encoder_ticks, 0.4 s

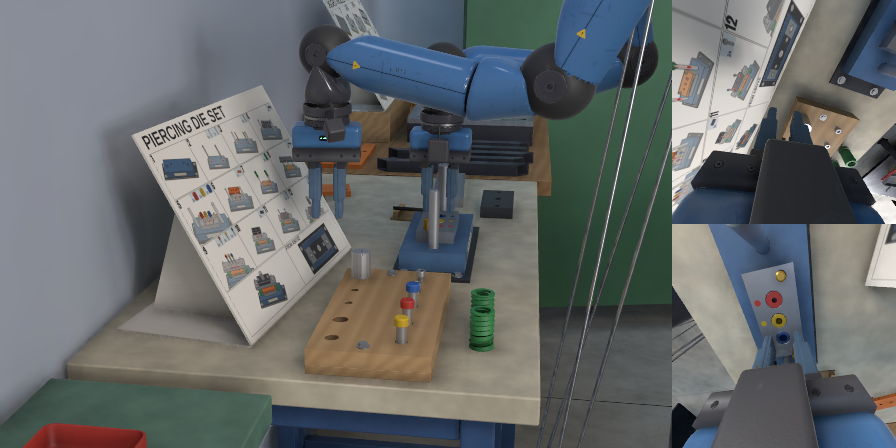R joints -8 -22 118 0 -96 -65, 298 -184 75, 0 0 -100, 96 -29 0, 28. L joints -29 20 81 0 -101 -70, 497 -16 120, 0 0 -100, -99 16 0, 22. Torso joints 835. Base. Camera 630 1392 513, -10 -95 -28, -99 10 -1
1954,1800,3395,2047,952,1313,28,1718,2273,2971,2051,901,1248,22,835,0,0,2048

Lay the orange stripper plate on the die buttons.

2052,1855,3421,2048,864,1385,68,1718,2274,2969,2051,902,1248,22,835,0,0,2048
